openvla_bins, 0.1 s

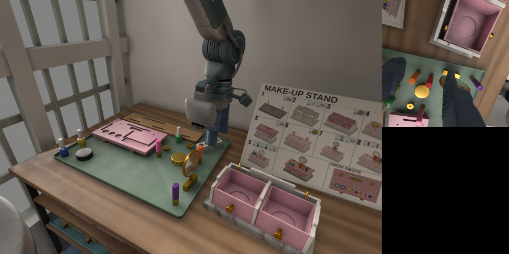R 59 38 591, -6 89 45, -50 36 -79, 64. Base. Camera 483, 4 -87 -49

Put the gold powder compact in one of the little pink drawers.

112 127 143 128 128 128 181 128 128 128
